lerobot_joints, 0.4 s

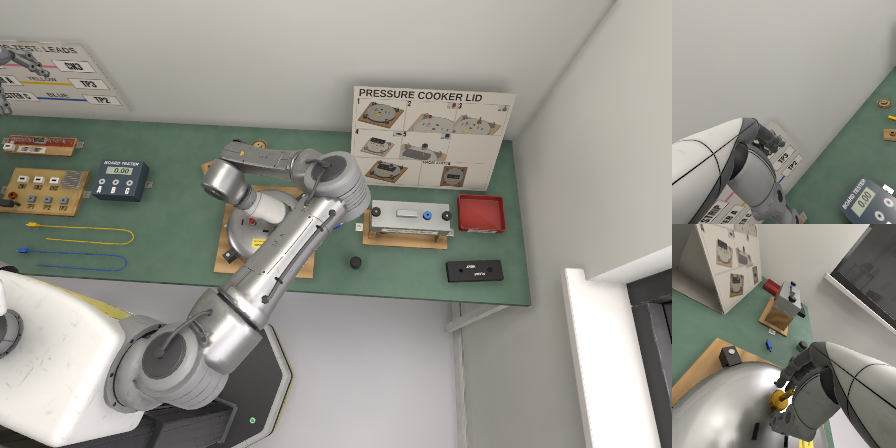R joints 82 37 -100 101 -103 98 -9, 488 -163 71, 0 1 -100, 2 -100 -1, 33, tips 15 26 134, 26 75 135, 7 75 135, -11 44 71. L joints 12 80 12 134 73 -88 45, 505 437 358, 0 0 -100, -100 0 0, 104, tips 9 10 133, 25 -112 135, 7 -113 135, -11 -113 131. Torso joints 761. Base. Camera 149 -454 1084, 35 13 -93, 33 -95 -1
{"right_j1.pos": 81.9, "right_j2.pos": 37.2, "right_j3.pos": -99.8, "right_j4.pos": 100.9, "right_j5.pos": -103.4, "right_j6.pos": 98.2, "right_j7.pos": -8.5, "right_grip.pos": 32, "right_thumb_x.pos": 14.5, "right_thumb_y.pos": 26.0, "right_thumb_z.pos": 134.0, "right_index_x.pos": 25.5, "right_index_y.pos": 74.7, "right_index_z.pos": 135.1, "right_middle_x.pos": 7.0, "right_middle_y.pos": 75.2, "right_middle_z.pos": 135.0, "right_ring_x.pos": -10.8, "right_ring_y.pos": 43.9, "right_ring_z.pos": 71.1, "left_j1.pos": 11.8, "left_j2.pos": 80.5, "left_j3.pos": 12.5, "left_j4.pos": 134.4, "left_j5.pos": 73.0, "left_j6.pos": -87.7, "left_j7.pos": 44.7, "left_grip.pos": 100, "left_thumb_x.pos": 8.8, "left_thumb_y.pos": 9.9, "left_thumb_z.pos": 133.1, "left_index_x.pos": 24.9, "left_index_y.pos": -112.5, "left_index_z.pos": 134.8, "left_middle_x.pos": 6.5, "left_middle_y.pos": -112.5, "left_middle_z.pos": 135.3, "left_ring_x.pos": -11.3, "left_ring_y.pos": -113.1, "left_ring_z.pos": 131.3, "t1.pos": 760.6, "forward.pos": 0.0, "left.pos": 0.0, "turn_left.pos": 0.0}

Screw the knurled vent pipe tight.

{"right_j1.pos": 89.5, "right_j2.pos": 41.0, "right_j3.pos": -110.3, "right_j4.pos": 119.6, "right_j5.pos": -128.9, "right_j6.pos": 84.4, "right_j7.pos": -35.1, "right_grip.pos": 32, "right_thumb_x.pos": 15.1, "right_thumb_y.pos": 26.1, "right_thumb_z.pos": 134.0, "right_index_x.pos": 25.6, "right_index_y.pos": 74.1, "right_index_z.pos": 135.0, "right_middle_x.pos": 7.0, "right_middle_y.pos": 75.3, "right_middle_z.pos": 134.8, "right_ring_x.pos": -10.8, "right_ring_y.pos": 43.9, "right_ring_z.pos": 71.2, "left_j1.pos": 11.8, "left_j2.pos": 80.5, "left_j3.pos": 12.4, "left_j4.pos": 134.4, "left_j5.pos": 73.0, "left_j6.pos": -87.7, "left_j7.pos": 44.8, "left_grip.pos": 100, "left_thumb_x.pos": 8.8, "left_thumb_y.pos": 9.9, "left_thumb_z.pos": 133.1, "left_index_x.pos": 24.9, "left_index_y.pos": -112.5, "left_index_z.pos": 134.8, "left_middle_x.pos": 6.5, "left_middle_y.pos": -112.5, "left_middle_z.pos": 135.3, "left_ring_x.pos": -11.3, "left_ring_y.pos": -113.1, "left_ring_z.pos": 131.3, "t1.pos": 760.4, "forward.pos": 0.1, "left.pos": -0.1, "turn_left.pos": 0.0}
